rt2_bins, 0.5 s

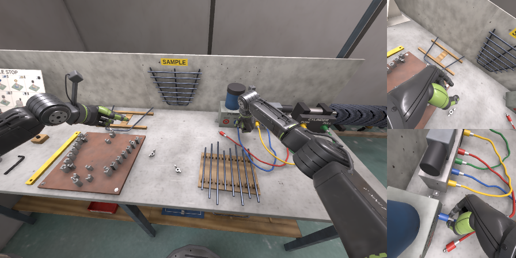R 684 -170 51, 40 42 -82, -9 -87 -49, 0, tips 13 38 123, 16 59 126, 7 45 63, -11 43 56, -22 42 51. L 511 331 201, 39 -69 -61, -66 -67 34, 14, tips 15 -26 125, 15 -67 125, 7 -43 74, -10 -40 66, -21 -39 60. Base. Camera 101 10 553, 73 7 -68, 10 -99 0

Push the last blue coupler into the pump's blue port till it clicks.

0 133 130 130 128 128 127 255 127 128 127 128 128 128 128 128 128 128 128 128 128 128 128 128 128 128 128 128 128 217 128 128 128 128 128 128 128 128 128 128 128 128 128 128 128 128 128 128
